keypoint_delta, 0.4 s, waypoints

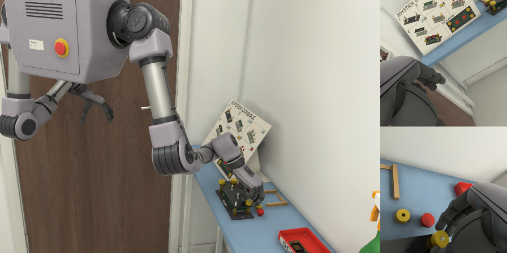R 248 621 991, 0 100 0, 90 0 -44, 22, tips 14 28 124, 22 65 126, 5 65 126, -12 42 56, -28 40 51. L -373 465 1307, 0 100 0, -94 0 -34, 96, tips 15 12 123, 26 -105 124, 5 -106 125, -16 -106 122, -40 -102 103. Base. Camera 1484, 2 34 94, 100 -6 0

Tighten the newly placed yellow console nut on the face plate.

R498500498493499460508499545t501496500i500505500m500504499r500498507l501498507 L500500500 B500500500
